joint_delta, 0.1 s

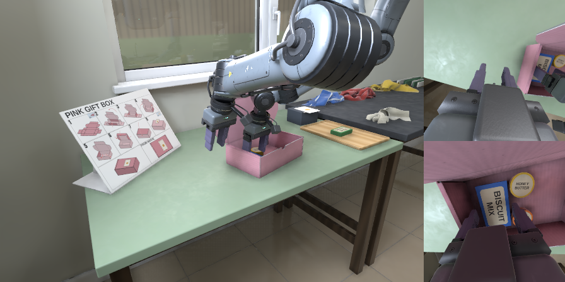R joints 10 -2 -58 65 2 -67 55, 345 63 55, 17 1 -99, 3 -100 0, 77. L joints -25 21 -9 111 -18 -64 38, 331 253 146, 31 1 -95, 2 -100 0, 38. Torso joints 657. Base. Camera -254 688 446, 75 -54 -37, -60 -80 -6

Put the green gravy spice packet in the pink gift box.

R482534512626497411488500 B500500500
